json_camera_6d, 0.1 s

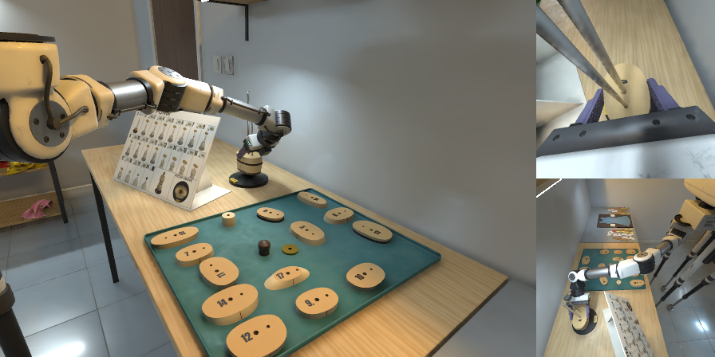R -68 -91 1131, -48 36 80, 80 -21 57, 74. Base. Camera 447, 2 -93 -37
{"arm": {"position": [-0.068, -0.091, 1.131], "rotation": [-0.374, -0.909, 0.182, 0.796, -0.214, 0.567], "gripper": 0.074}, "base": [0.000, 0.000, 0.000]}

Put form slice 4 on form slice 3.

{"arm": {"position": [-0.069, -0.090, 1.132], "rotation": [-0.375, -0.908, 0.186, 0.796, -0.213, 0.566], "gripper": 0.091}, "base": [0.000, 0.000, 0.000]}
